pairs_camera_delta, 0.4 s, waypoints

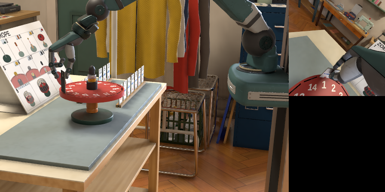R -263 -69 1520, -2 99 14, -100 -1 -6, 5, tips 15 32 125, 16 61 126, 6 44 73. Camera 541, 2 -96 -28

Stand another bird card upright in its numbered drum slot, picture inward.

position x=+4 y=-38 z=+6 rotation rx=+0.2 ry=+0.8 rz=+0.1 grip=-1 thumb thumb_x=+0 thumb_y=+0 thumb_z=+0 index index_x=+0 index_y=+0 index_z=+0 middle middle_x=+0 middle_y=+0 middle_z=+0
